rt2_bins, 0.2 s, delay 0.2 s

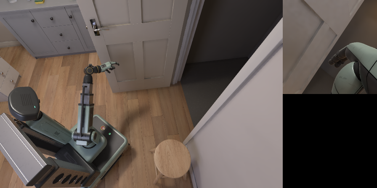R 623 184 702, 52 -18 -84, 76 -35 54, 96, tips 15 -9 124, 24 101 125, 6 105 125, -10 40 66. Camera 100 -618 1764, 38 35 -86, 63 -78 -4

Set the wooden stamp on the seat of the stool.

0 124 101 103 138 130 103 25 128 130 128 128 127 128 128 128 128 128 128 128
